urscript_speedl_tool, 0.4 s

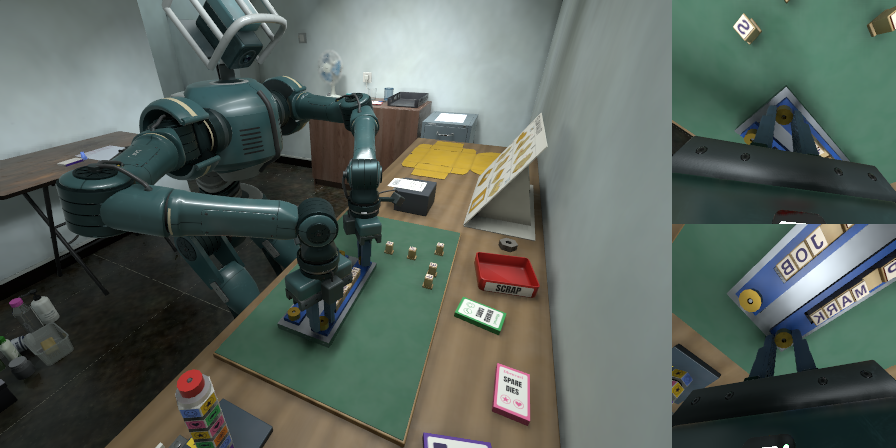R -36 454 424, 0 100 0, 76 0 65, 24. L 56 454 616, 2 100 1, 18 0 -98, 22. Base. Camera 511, -1 51 86, 100 2 0

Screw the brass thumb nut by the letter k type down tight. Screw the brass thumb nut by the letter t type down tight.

speedl(in_tool([-0.001, -0.001, 0.000, 0.00, 0.00, 2.23]), a=5) # right
rq_move(255) # right
speedl(in_tool([0.001, 0.000, 0.001, 0.01, 0.00, 2.22]), a=5) # left
rq_move(255) # left
set_base([0.000, 0.000, 0.000])
